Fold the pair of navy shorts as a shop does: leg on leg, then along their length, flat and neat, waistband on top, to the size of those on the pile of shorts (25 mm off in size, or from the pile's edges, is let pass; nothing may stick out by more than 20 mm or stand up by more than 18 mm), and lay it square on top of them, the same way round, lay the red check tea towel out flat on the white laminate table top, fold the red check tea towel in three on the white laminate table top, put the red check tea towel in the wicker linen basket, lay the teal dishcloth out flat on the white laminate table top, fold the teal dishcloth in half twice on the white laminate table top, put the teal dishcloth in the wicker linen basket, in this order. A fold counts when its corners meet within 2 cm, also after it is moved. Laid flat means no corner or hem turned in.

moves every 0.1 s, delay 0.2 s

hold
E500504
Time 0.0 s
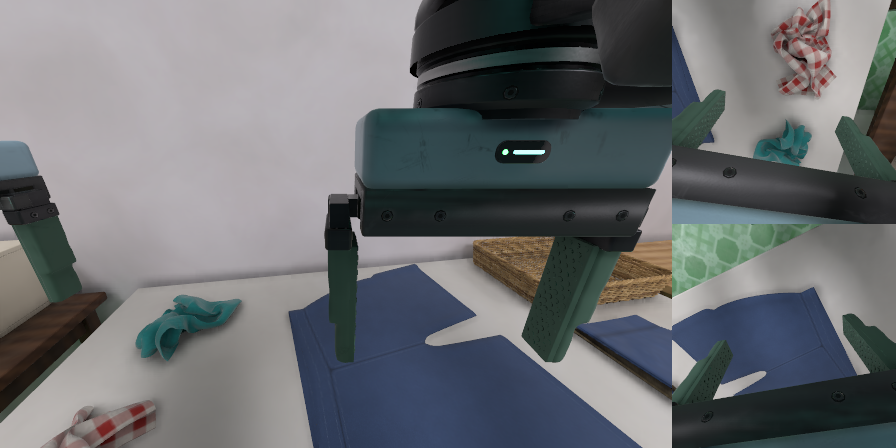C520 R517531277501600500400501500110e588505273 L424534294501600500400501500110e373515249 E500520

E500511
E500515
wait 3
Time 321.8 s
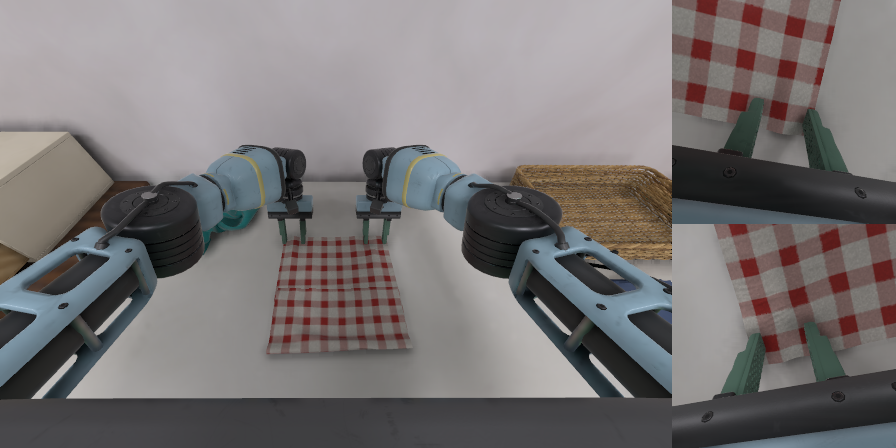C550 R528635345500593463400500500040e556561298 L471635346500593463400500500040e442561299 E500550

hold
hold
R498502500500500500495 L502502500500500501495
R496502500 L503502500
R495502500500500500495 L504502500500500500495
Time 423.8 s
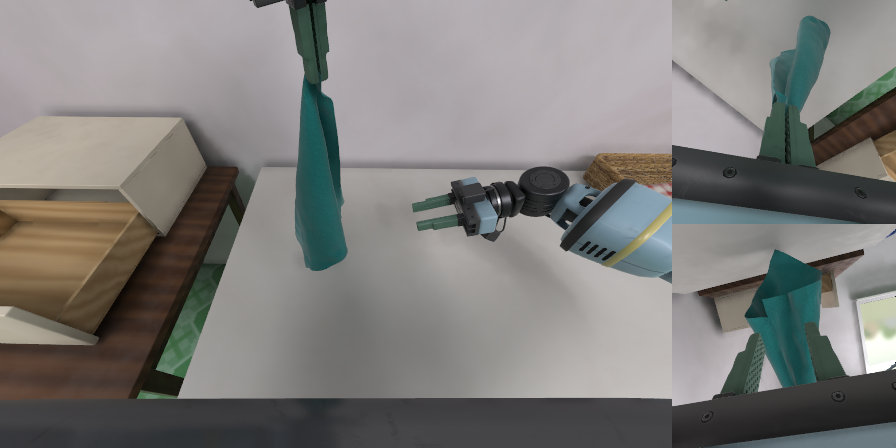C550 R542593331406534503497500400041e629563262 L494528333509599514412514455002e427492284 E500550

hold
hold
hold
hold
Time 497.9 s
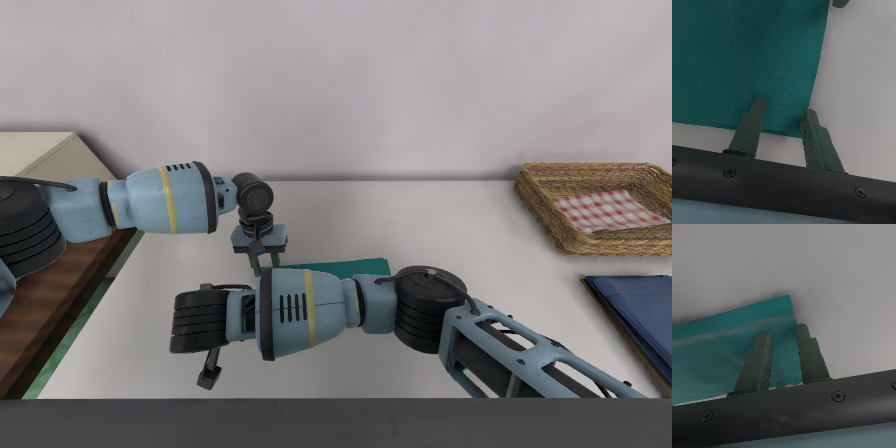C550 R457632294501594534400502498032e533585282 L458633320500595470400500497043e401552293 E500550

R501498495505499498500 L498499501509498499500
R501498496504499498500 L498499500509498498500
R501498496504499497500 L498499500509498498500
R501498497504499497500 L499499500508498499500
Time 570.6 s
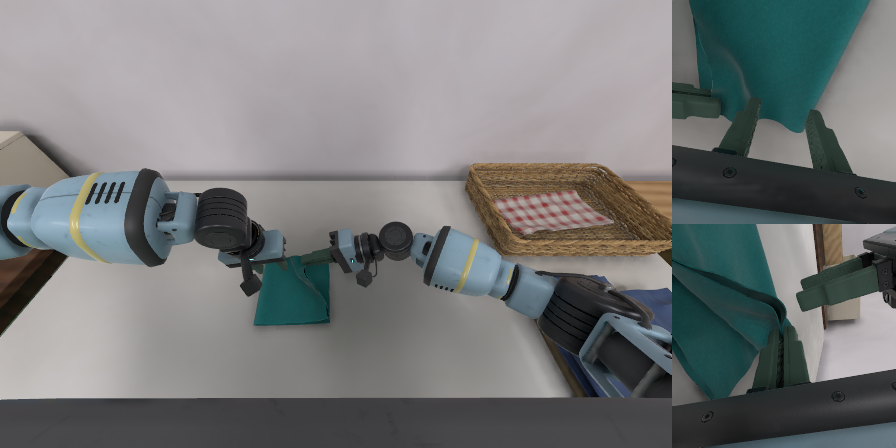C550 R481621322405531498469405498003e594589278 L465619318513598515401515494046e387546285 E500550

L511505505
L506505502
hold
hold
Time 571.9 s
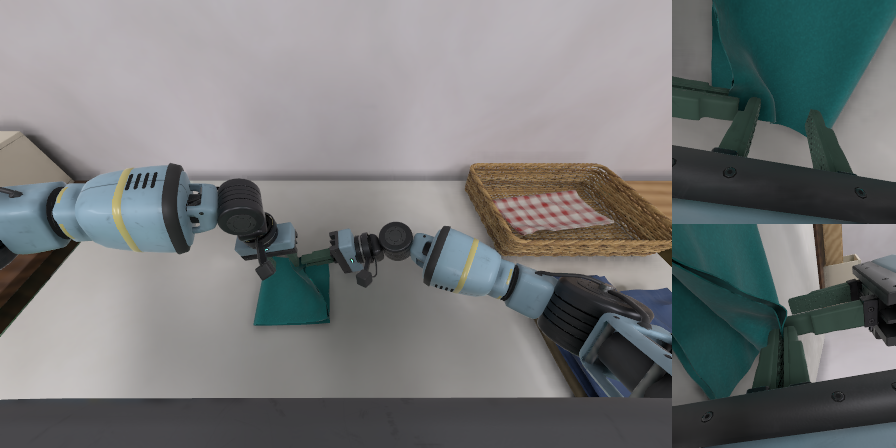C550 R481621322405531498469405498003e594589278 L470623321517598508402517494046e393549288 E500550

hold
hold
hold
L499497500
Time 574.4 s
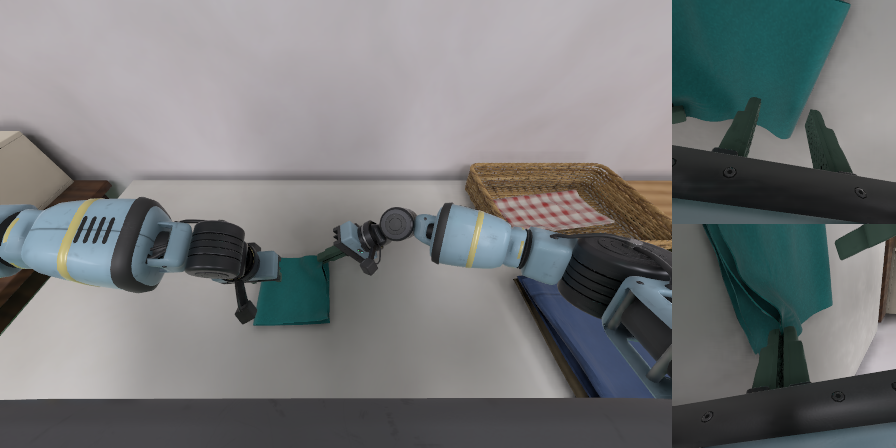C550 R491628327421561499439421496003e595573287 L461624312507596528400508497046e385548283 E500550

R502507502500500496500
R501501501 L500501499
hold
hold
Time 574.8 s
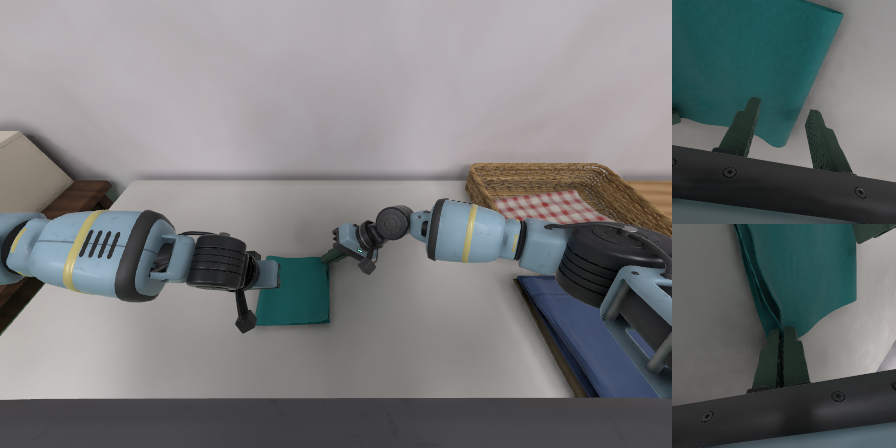C550 R493633329428569499431428496003e593570289 L460627311506595531400507498046e385550283 E500550

R499500500500500500515
R497499500
R497498500
R499501499
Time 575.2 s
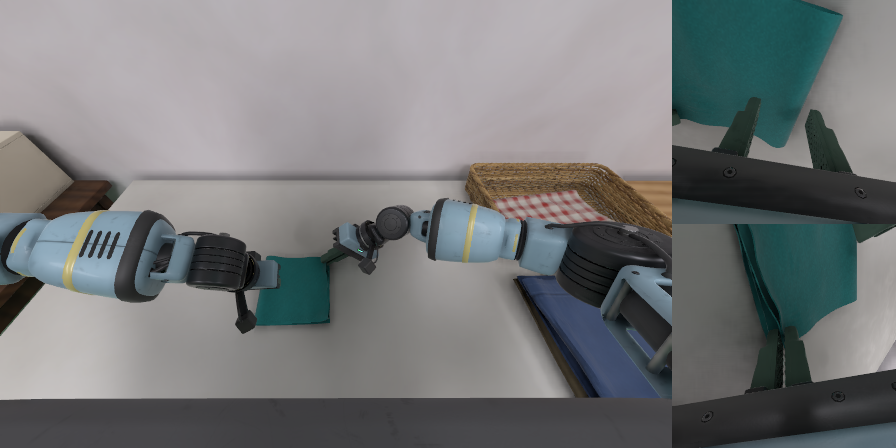C550 R493632329428569499431428496011e593569290 L460627311506595531400507498046e385550283 E500550

hold
R500501500
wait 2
R503500500500500499500
R506500500500500498500
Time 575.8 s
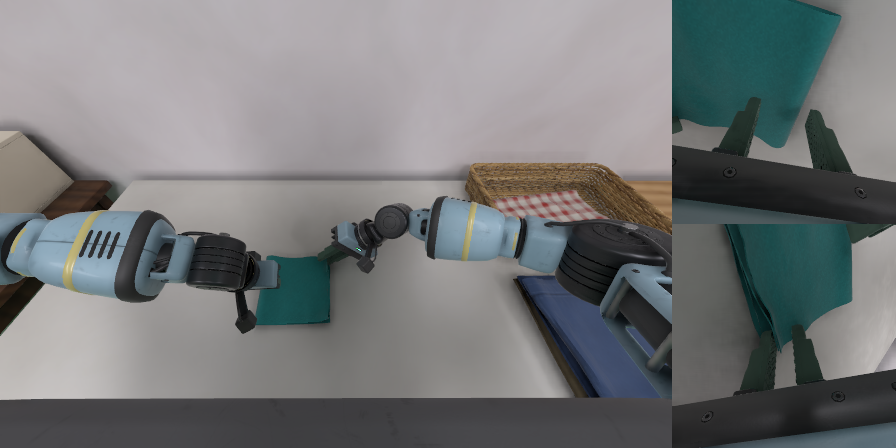C550 R492632329428569499431428496017e593569290 L460627311506595531400507498046e385550283 E500550

R510500501500500497500
R512498501500500496500
R512496501500500495500
R511494501501500495500
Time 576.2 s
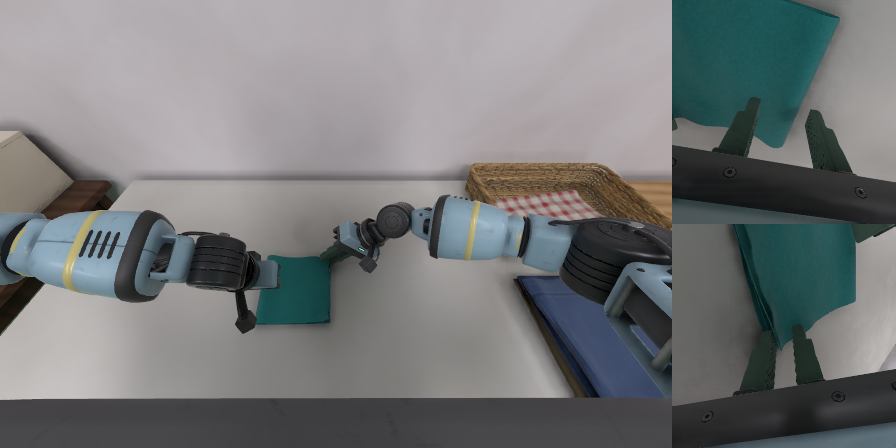C550 R495632329430571499429430496018e594568290 L460627311506595531400507498046e385550283 E500550

R508494500500500496500
R506495500500500497500
hold
hold
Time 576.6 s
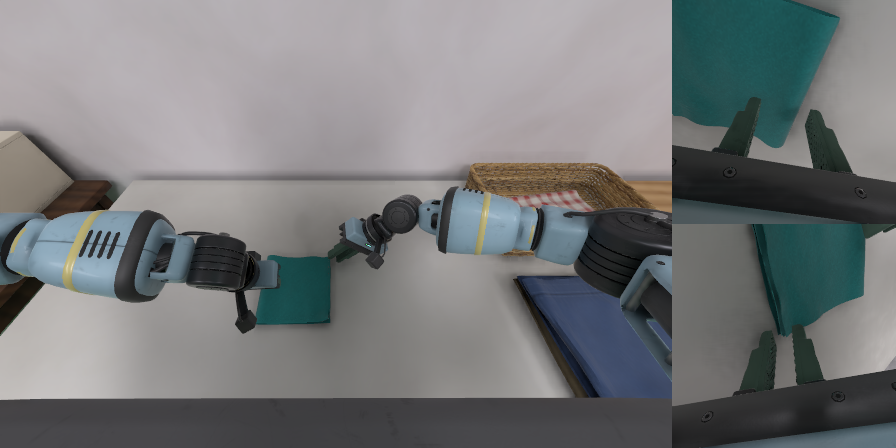C550 R499630330435576500424435496018e596563290 L460627311506595531400507498046e385550283 E500550

hold
R508494500501500497522 L500501500
R517488499502501493500e509478501
R527480498502501490500e515469499 L500502500
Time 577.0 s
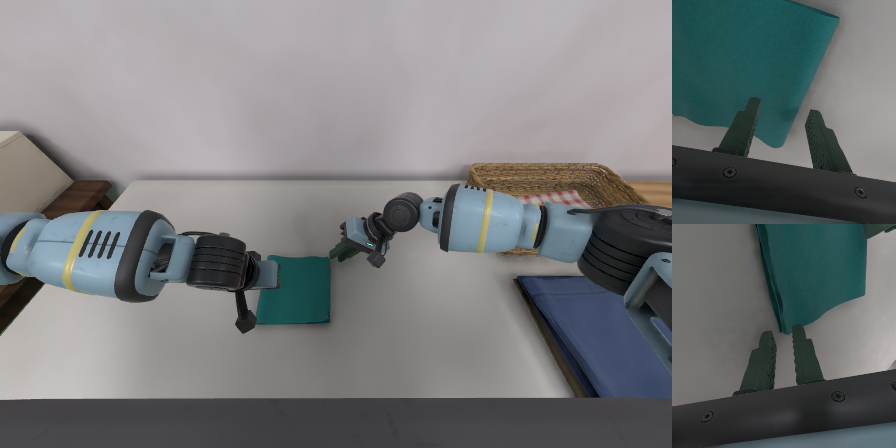C550 R500629330436577500423436495018e596562290 L460627311506595531400507498046e385550283 E500550

R535477496502501488500e519467496 L500503500
R538478495503502487500e522468492 L500503500
R539482493504503487500e521472490 L500502500
R540483492504502488500e522475487 L500503500
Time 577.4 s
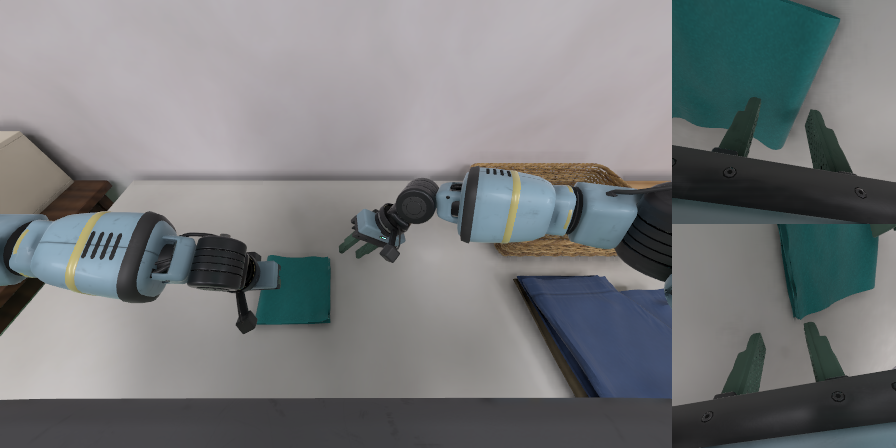C550 R509623329445583502417445495040e603551290 L460628311506595531400507498046e385551283 E500550

R542483491504502489500e525477483 L500504500500500501500
R543482491504502489500e523479482 L500503501
R543482491504502489500e523481480 L500503500
R542482490504503489500 L500503500
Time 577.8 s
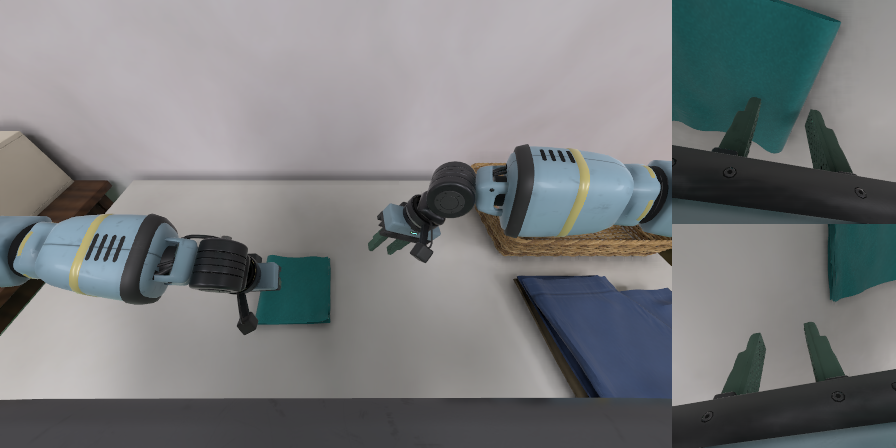C550 R526615325461592509408461495040e613540284 L460629311506595531400507498046e386551283 E500550

R542481490503503489500 L500503500
R542482490503502488500 L500503500500500501500
R542482491504502488500 L500504500
R541482489503502491500e519490474 L500504500e501502501
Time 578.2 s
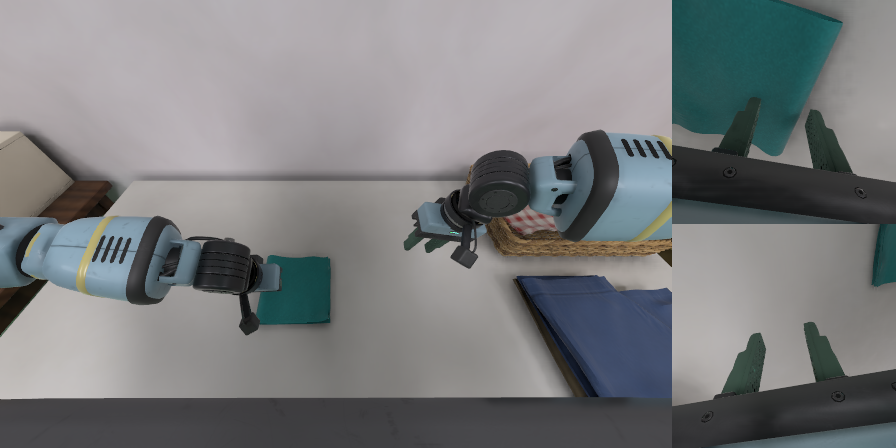C550 R546606321479596517402479497040e623533274 L460631311505595531400506498046e386552284 E500550

R540481487501502493500e521492470 L500505500
R540480485499501494500e521496468 L500505500
R538481486499501494500e519499469 L500506500
R531484488500501495500 L501505500
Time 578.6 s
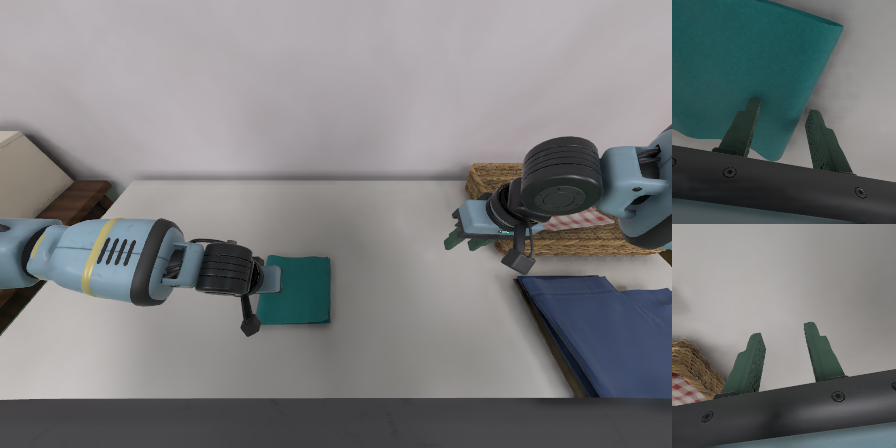C550 R562599316491597522400491499040e631529262 L460633311504595531400505498046e387553284 E500550

R522490491499501496500 L500504500
R512494496
hold
R500500501500500500500
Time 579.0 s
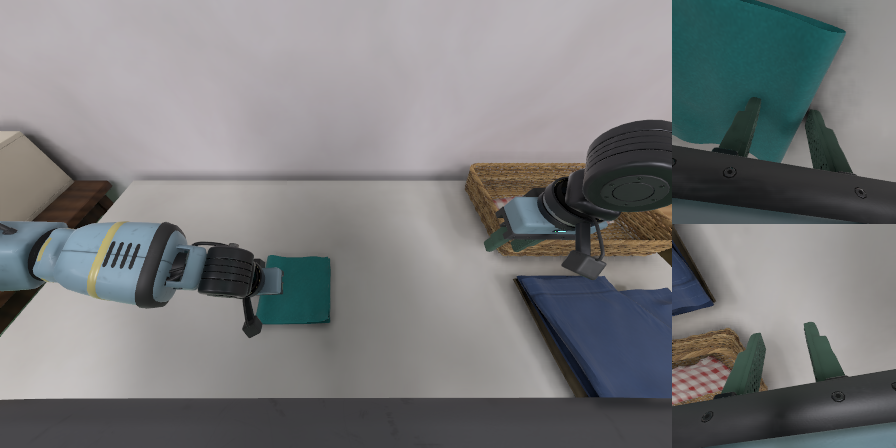C550 R578591310500598521400499501040e638529251 L460634311504595531400505498046e387554284 E500550

hold
L500502500500500500492
L502502500500500499500
L503502500500500498492
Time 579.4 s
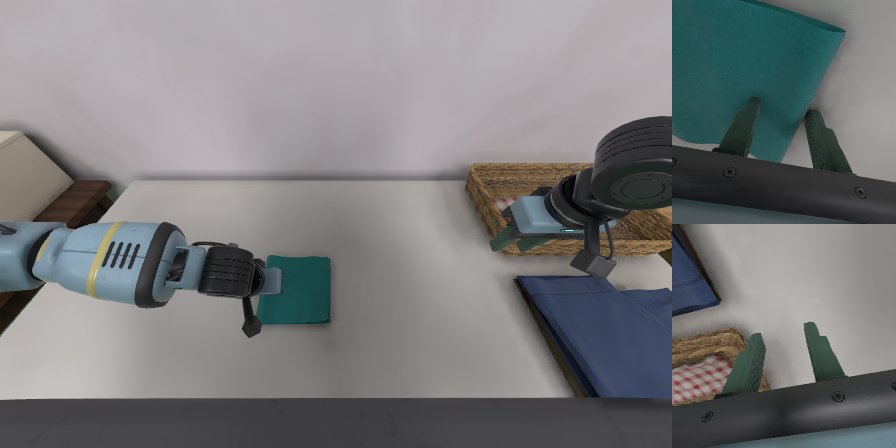C550 R579590310500598521400500501040e638529251 L460634311505595531400505498046e387554284 E500550

L503502500500500498492
L504502500500500498492
L504502500500500498494
R500500500 L504502500500500498500
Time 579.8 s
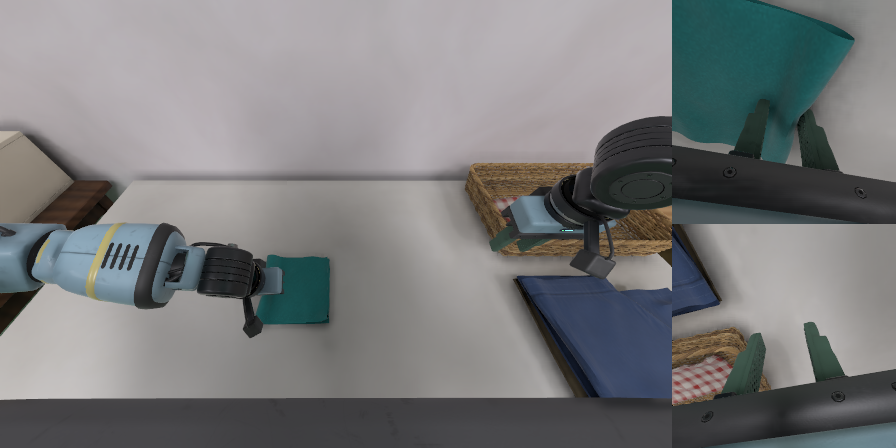C550 R579590310500598521400500501040e638529251 L461634311507595531400508498030e387554284 E500550

hold
hold
L502502499499500498494
L504502499500500496500
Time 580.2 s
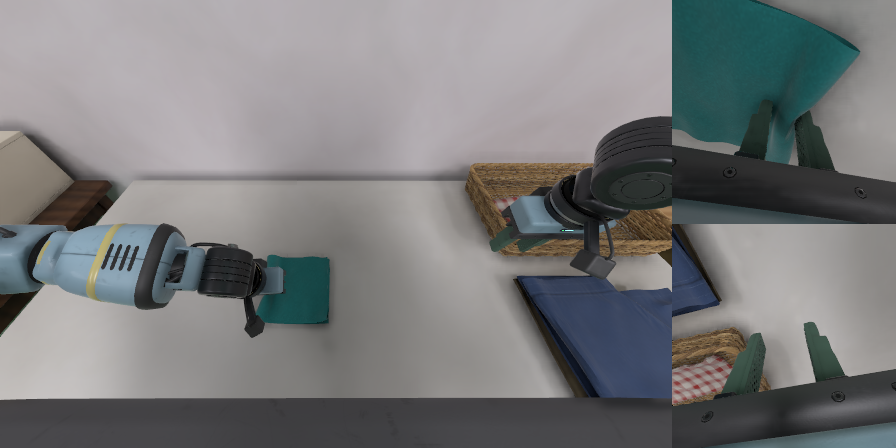C550 R579590310500598521400500501040e638529251 L462634311510594532401511498024e387555283 E500550

L503502500500500495494
L504502500500501493500
L503502500500501493495
L504502500500500492500
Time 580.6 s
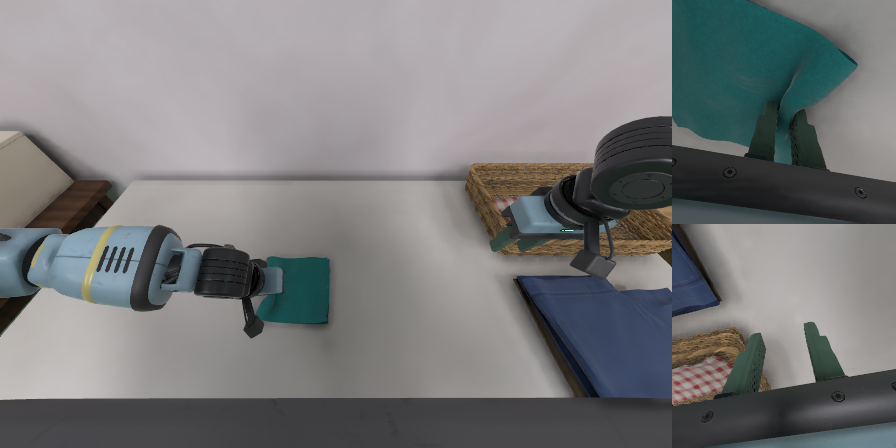C550 R579590310500598521400500501040e638529251 L463634311515594531401516498014e385555282 E500550

L504502501500500492500
L505502500500500492500
L505502500500501493496
L504503501500501494500
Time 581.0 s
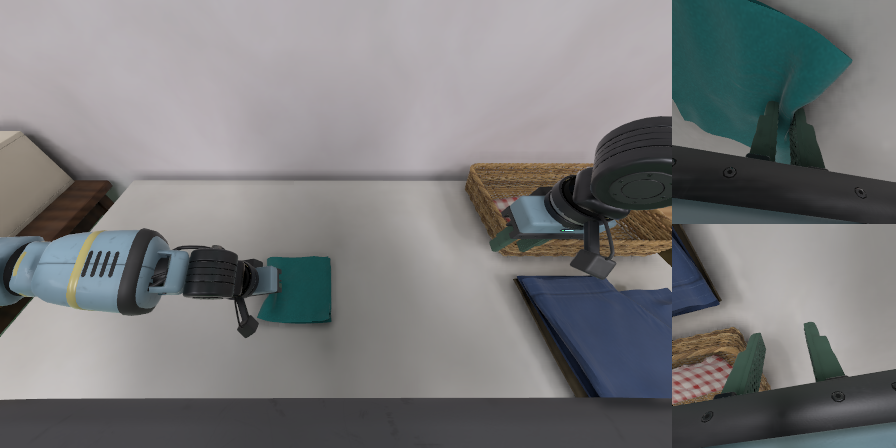C550 R579590310500598521400500501040e638529251 L464634311524592532403526498013e381556279 E500550

L504503501500500495504
L503503501500500496500
hold
hold
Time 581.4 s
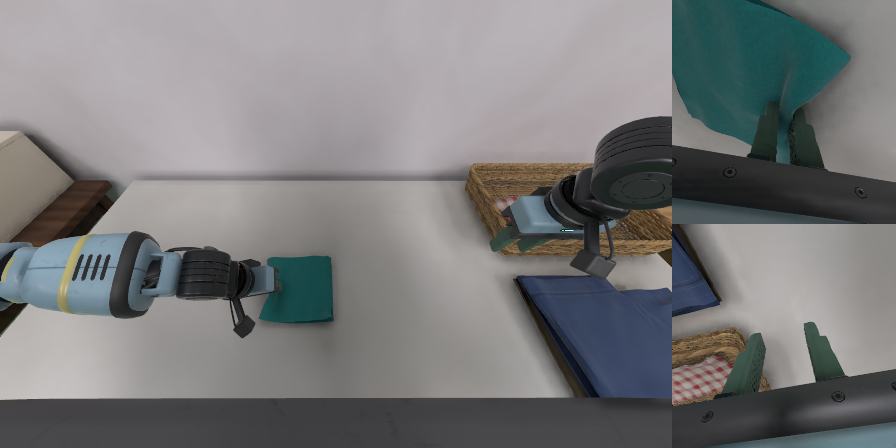C550 R579590310500598521400500501040e638529251 L464634311530590532405532498012e379557276 E500550

L504499501500500496500
L505494501500500493500
L504487501501500492500e492493493
L505481500501500492500
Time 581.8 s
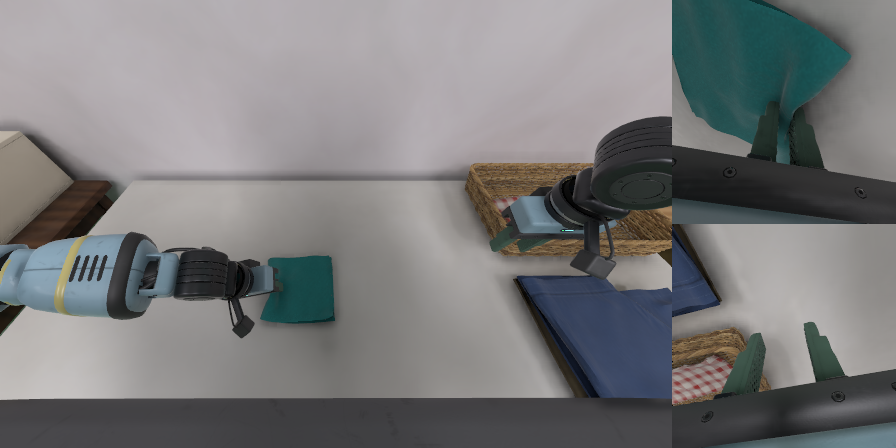C550 R579590310500598521400500501040e638529250 L465633311534589531407536498012e378557275 E500550

L506479500500500494500
L507481501500500496500
L507485501
L505489500500500499500
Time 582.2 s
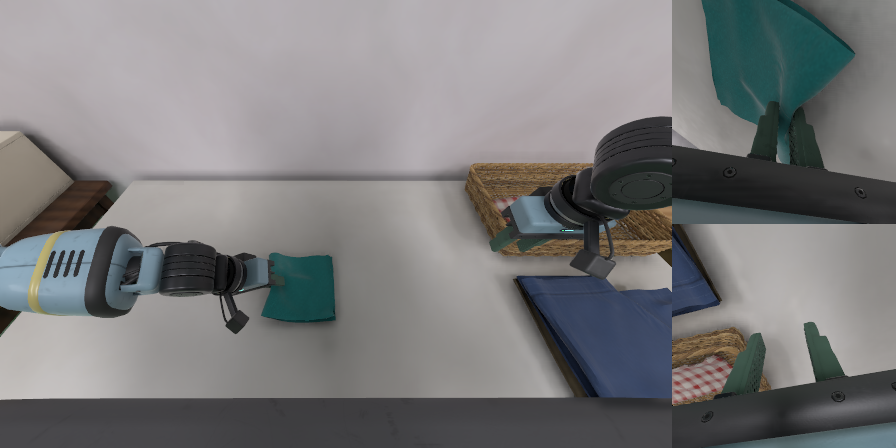C550 R579590310500598521400500501040e638529251 L468625311542585532411545498012e375554273 E500550

hold
hold
hold
L500500501
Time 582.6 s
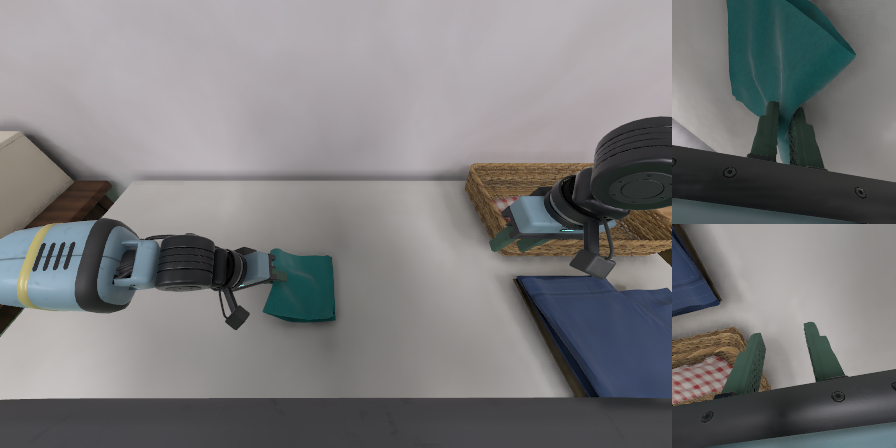C550 R579591310500598521400500501040e638529250 L469622311544584532411546498012e375553273 E500550

hold
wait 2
L500499500500500499490
L500498500
L500498499500500500495
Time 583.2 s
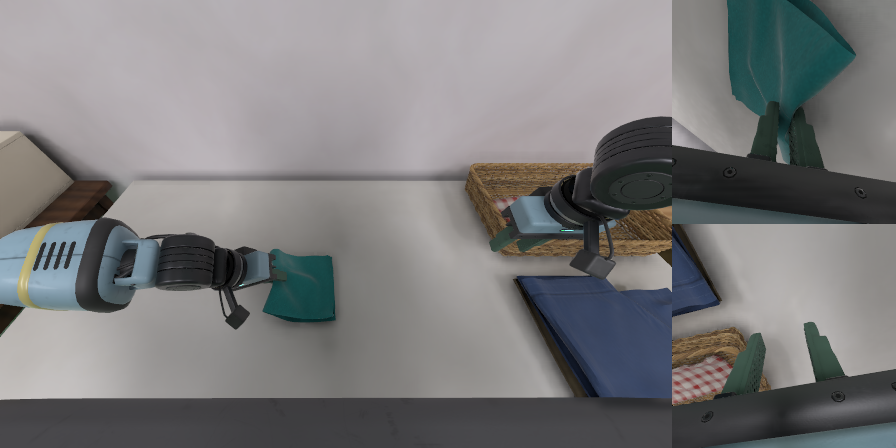C550 R579591310500598521400500501040e638529250 L469621312544584532411546498012e375553273 E500550

L500498500500500500495
L500498500500500500495
L500498500
hold
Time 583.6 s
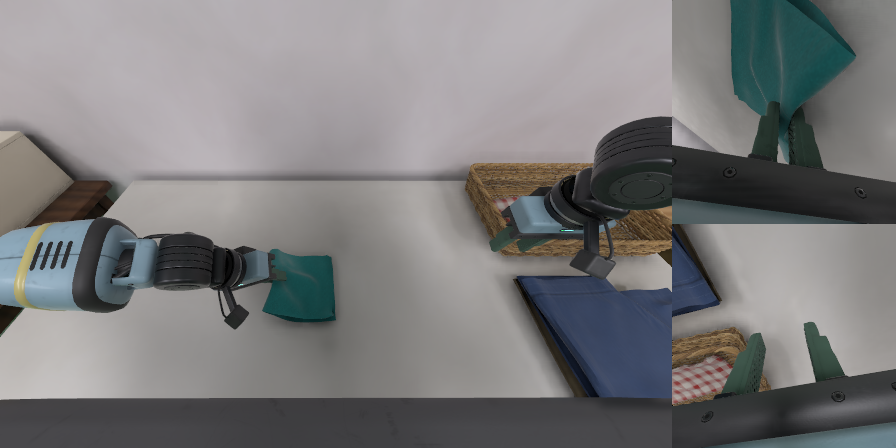C550 R579591310500598521400500501040e638529251 L469621312544584532412547498011e375552273 E500550

hold
hold
L501495500
L503489500500500501500
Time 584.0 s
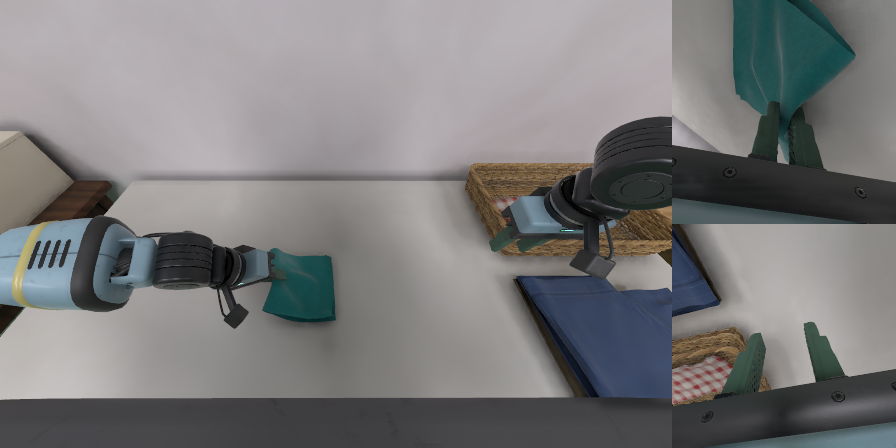C550 R579591310500598521400500501040e638529250 L469620312544584532412547498011e375552273 E500550

L506483500500500502500
L508479501500500502500
L510478501500500502500e509485511
L511478501500500502500
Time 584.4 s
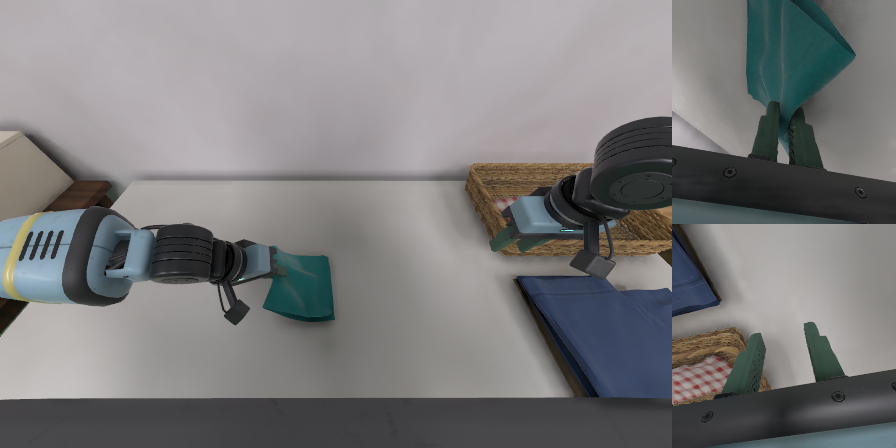C550 R579591310500598521400500501040e638529251 L471615312543585532411546498011e375550274 E500550

L512479501499500503500
L513480502500500503500
L515481502500500503500
L515482502500500503500
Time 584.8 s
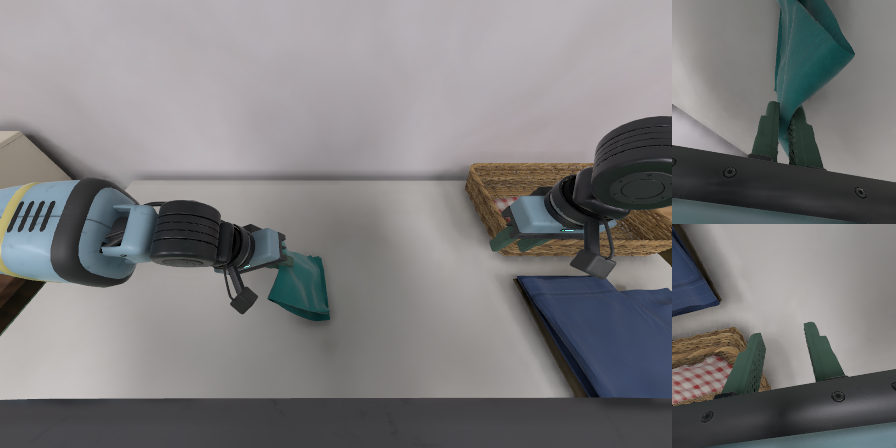C550 R579590310500598521400500501040e638529250 L476605312539586532409542498011e380544279 E500550

L515481502500500503500
L515481502500500503500
L516481502500500502500e519484512
L515481502500500502500e517483510
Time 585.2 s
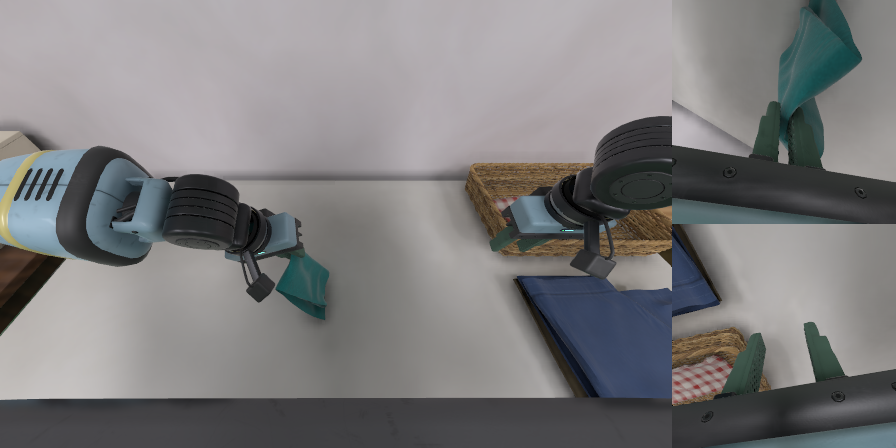C550 R579590310500598521400500501040e638529250 L482597313535588532407538498010e387539285 E500550

L515481502
L514481503500500501500
L512486502
L508489502500500501500
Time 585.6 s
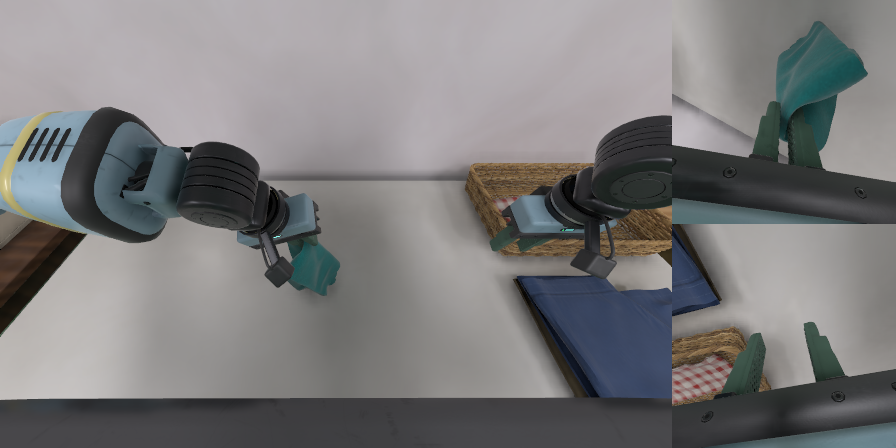C550 R579590310500598521400500501040e638529250 L489589314533589532407536498010e394533289 E500550

L505494501
hold
hold
L499500500
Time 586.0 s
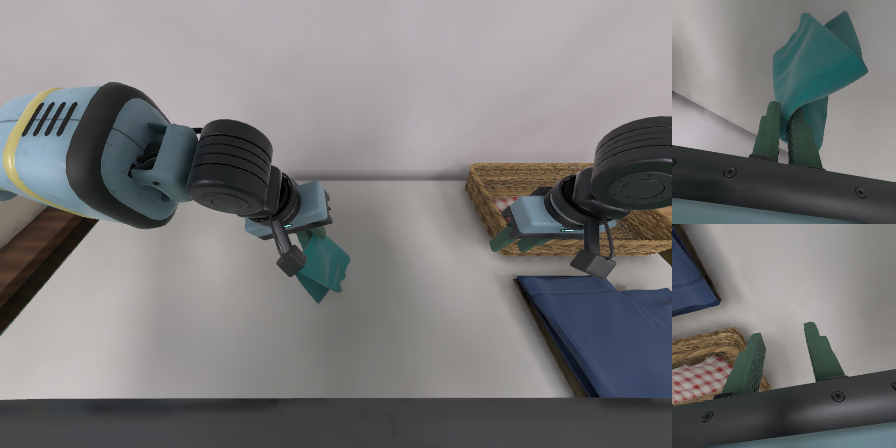C550 R579590310500598521400500501040e638529250 L492585314532589531406534498010e398530291 E500550

hold
hold
hold
hold
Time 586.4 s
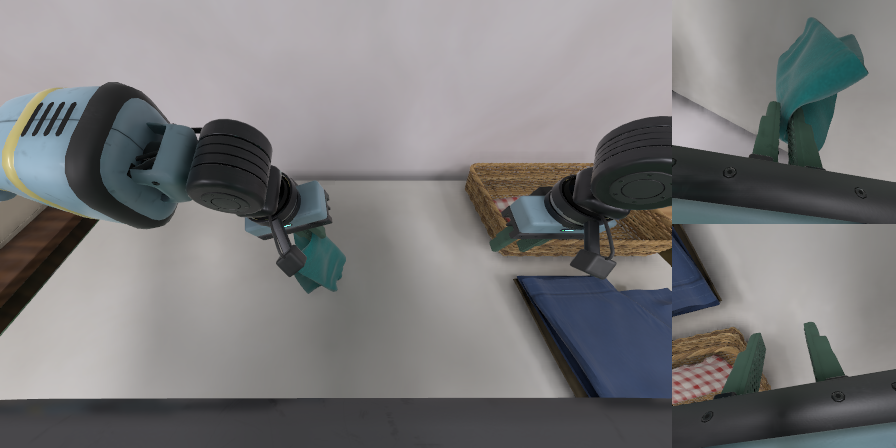C550 R579590310500598521400500501040e638529250 L492585314532589531406534498010e398530291 E500550

hold
hold
hold
hold
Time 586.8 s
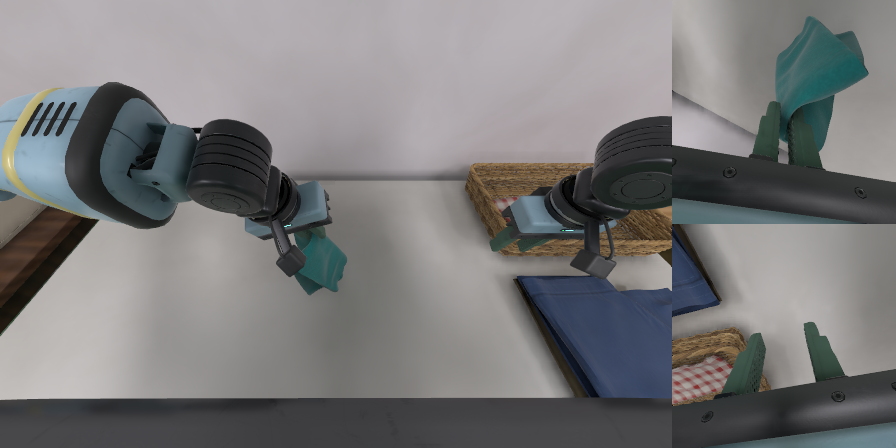C550 R579590310500598521400500501040e638529250 L492585314532589531406534498010e398530291 E500550

hold
hold
hold
hold
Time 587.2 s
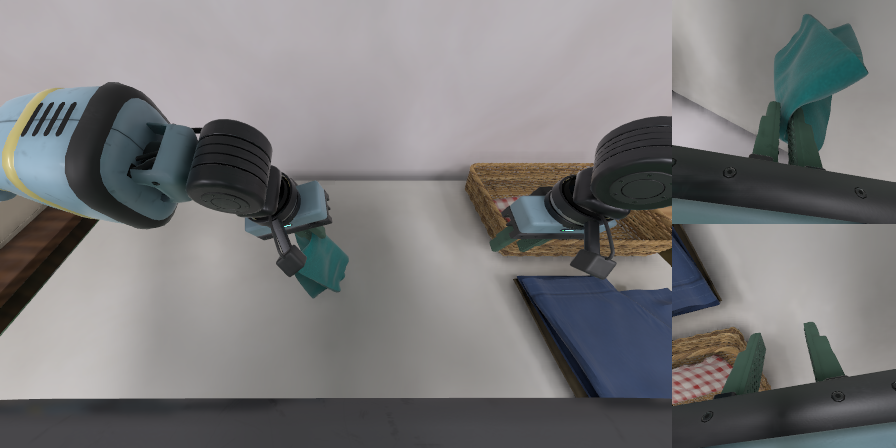C550 R579590310500598521400500501040e638529250 L492585314532589531406534498010e398530291 E500550

hold
hold
hold
hold
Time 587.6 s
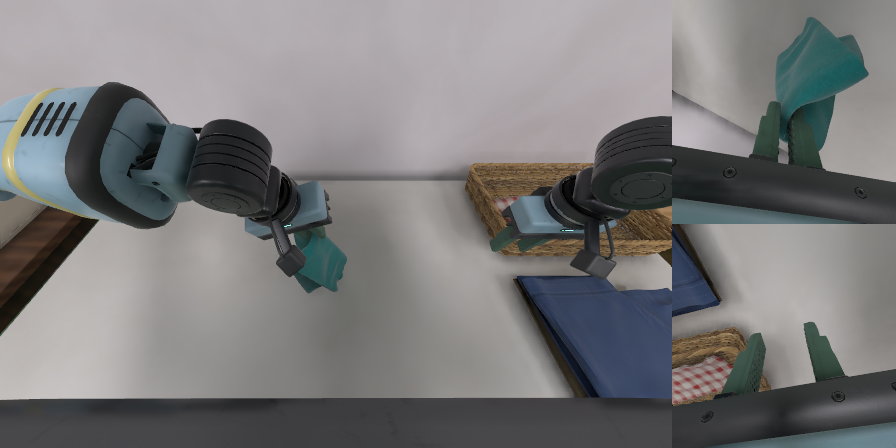C550 R579590310500598521400500501040e638529250 L492585314532589531406534498010e398530291 E500550

hold
hold
hold
hold
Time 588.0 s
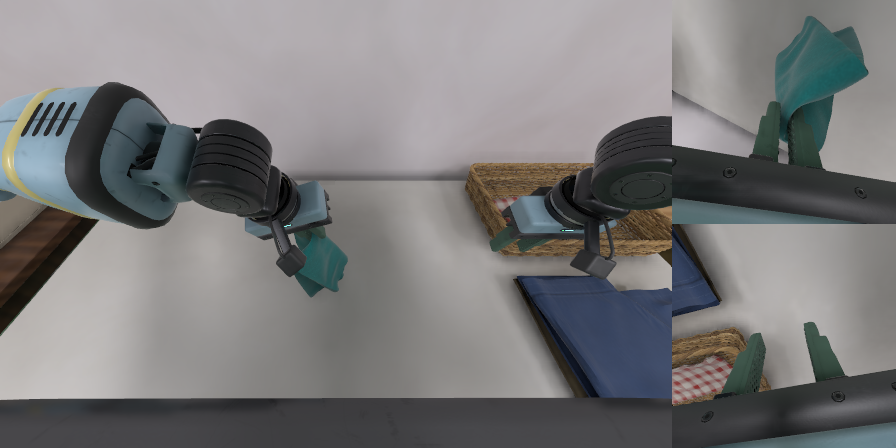C550 R579590310500598521400500501040e638529250 L492585314532589531406534498010e398530291 E500550

hold
hold
hold
hold
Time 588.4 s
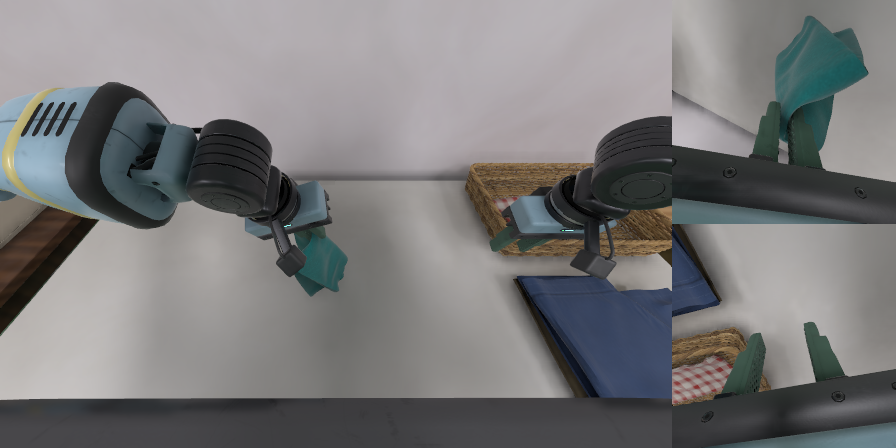C550 R579590310500598521400500501040e638529250 L492585314532589531406534498010e398530291 E500550

hold
hold
hold
L501500504500498500500
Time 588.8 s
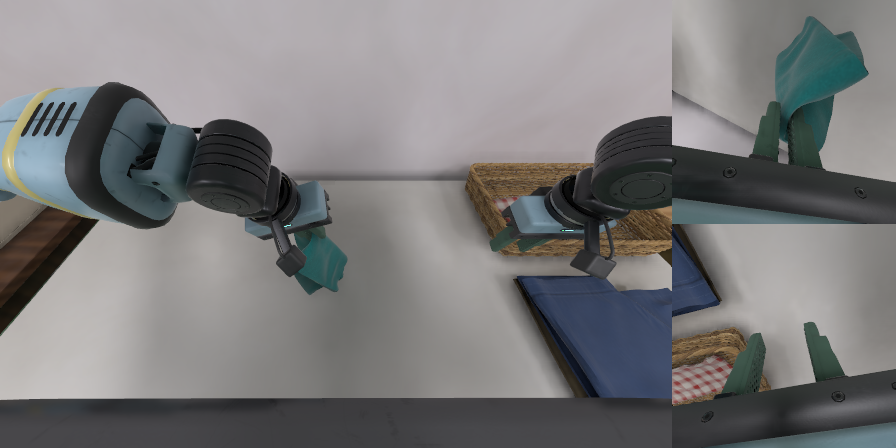C550 R579590310500598521400500501040e638529250 L492585314532589531406534498010e398530291 E500550

L501500510501494499500
L502500516501490499500
L502500520501488499500
L503500521501487498500e509497504
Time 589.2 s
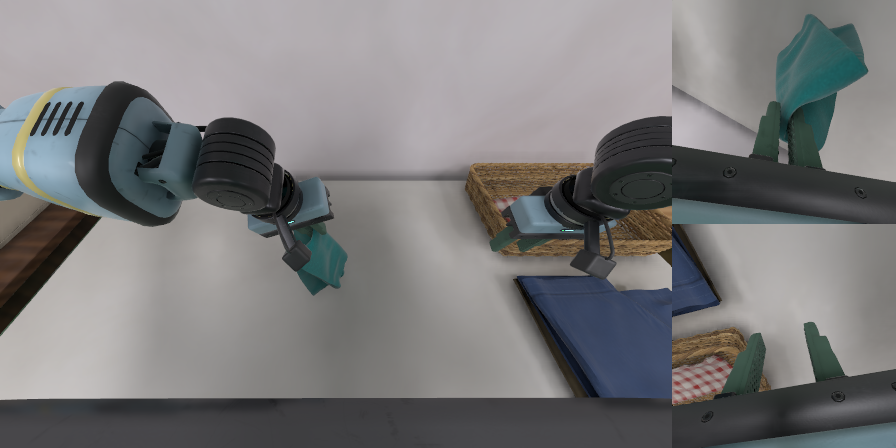C550 R579590310500598521400500501040e638529250 L492585317531589534407535493010e399530291 E500550

L503500521501487498500
L502499522501487498500
L502501522501487498500
L502499522501487498500
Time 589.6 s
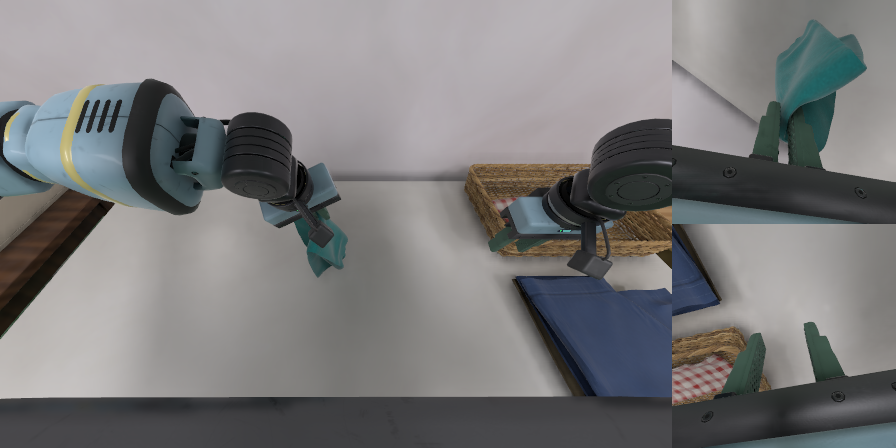C550 R579591310500598521400500501040e638529251 L493586327526588540411537475010e403530294 E500550

L502499521501487498500
L502500521502487498500
L502500520501487499500
L502500520501488499500e515498505
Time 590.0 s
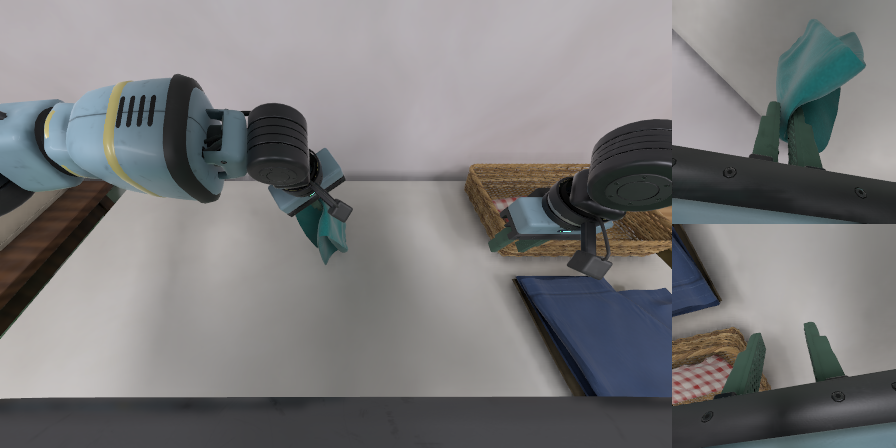C550 R579591310500598521400500501040e638529251 L494586336520587545418540459010e408532296 E500550

L502500519501488498500e513498504
L502500518501487498500
L502499518502487498500
L502502518502487498500
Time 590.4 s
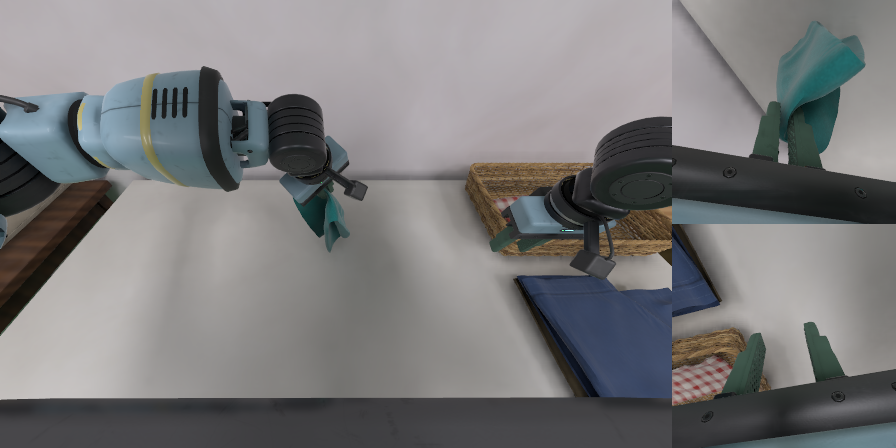C550 R579591310500598521400500501040e638529250 L495586343513586549427542446010e414531297 E500550

L502502518502487499500
L502501517503487499500
L502502516503487499500
L502502517503488499500
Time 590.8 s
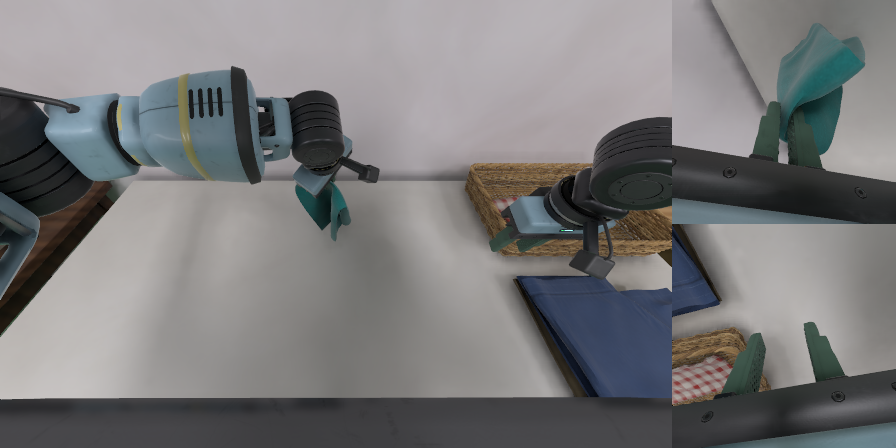C550 R579591310500598521400500501040e638529251 L496586351505585552440545434010e421533299 E500550

L502502517503488499500e517499502
L502502516504487499500
L502502515504487499500
L502503514503487499500
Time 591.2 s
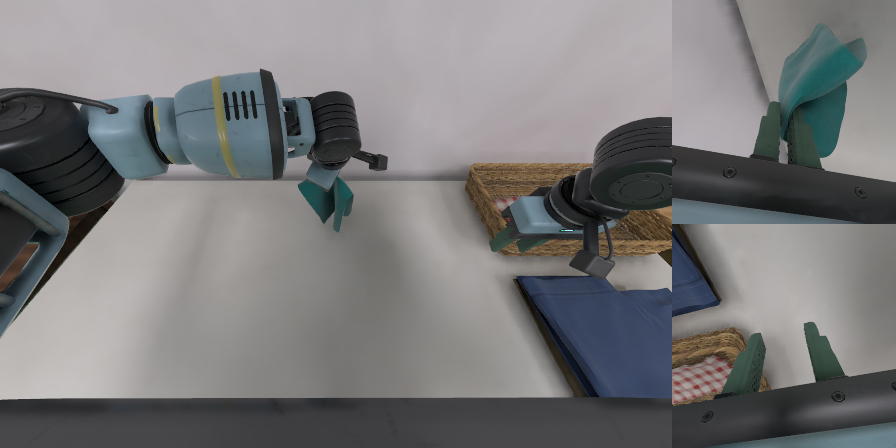C550 R579591310500598521400500501040e638529250 L497587360495582556456549425009e428533300 E500550

L502503514503488498500
L502502514503488498500
L502502514503487499500
L502502514503487499500
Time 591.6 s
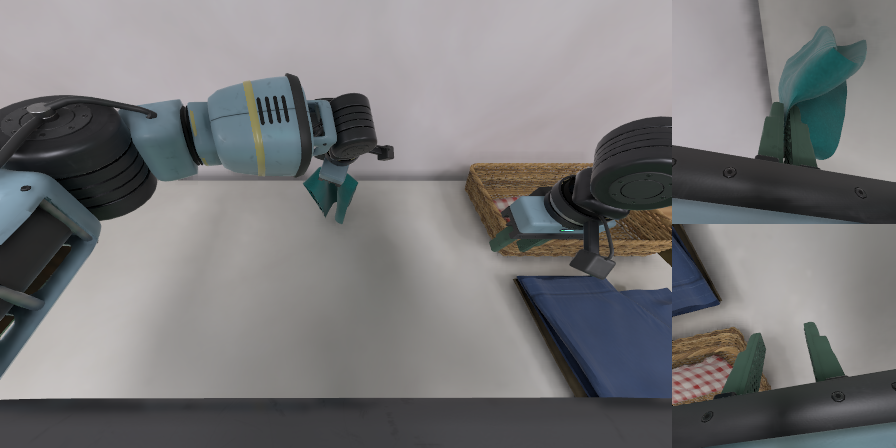C550 R579591310500598521400500501040e638529250 L498589366486580558473553420004e436535301 E500550

L502502513503488499500
L502502511503488499500
L501503508503488499500
L501509503503491499500
